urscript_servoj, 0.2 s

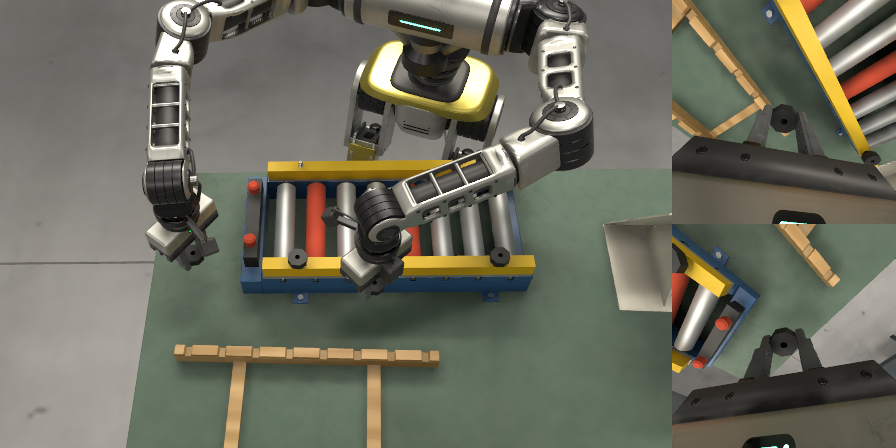R joints 101 29 -109 57 -74 84 -48, 582 -245 166, 0 0 -100, 96 -29 0, 32. L joints 104 13 -109 68 -71 81 -67, 531 63 168, 0 0 -100, -88 47 0, 32. Torso joints 417. Base. Camera 1064 203 1204, -50 -20 -84, -35 94 -1
servoj([1.7711, 0.5091, -1.9049, 0.9974, -1.2960, 1.4724, -0.8332]) # right
rq_move(180) # right
servoj([1.8179, 0.2337, -1.9103, 1.1890, -1.2367, 1.4070, -1.1696]) # left
rq_move(180) # left
set_torso([0.417])
set_base([0.000, 0.000, 0.0000])

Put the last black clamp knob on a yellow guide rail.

servoj([1.7710, 0.5100, -1.9046, 0.9998, -1.2969, 1.4713, -0.8317]) # right
rq_move(255) # right
servoj([1.8185, 0.2346, -1.9105, 1.1915, -1.2373, 1.4062, -1.1682]) # left
rq_move(255) # left
set_base([-0.001, 0.000, 0.0010])
